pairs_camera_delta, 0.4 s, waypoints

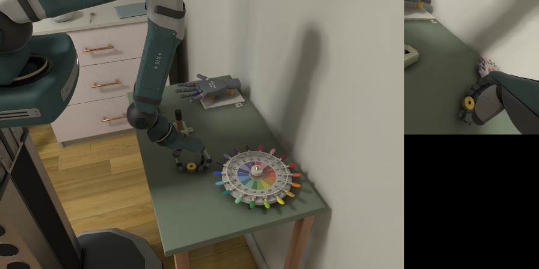R -31 91 986, 2 76 64, 100 -7 5, 38, tips 15 20 124, 21 73 125, 4 73 125. Base. Camera 1517, -2 -77 -64

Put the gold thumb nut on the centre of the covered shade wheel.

position x=+0 y=+0 z=+0 rotation rx=-0.2 ry=+0.5 rz=+0.3 grip=-10 thumb thumb_x=+0 thumb_y=+5 thumb_z=+0 index index_x=+0 index_y=-6 index_z=+0 middle middle_x=+0 middle_y=-4 middle_z=+0 | base forward=+0 left=+0 turn_left=+0.0
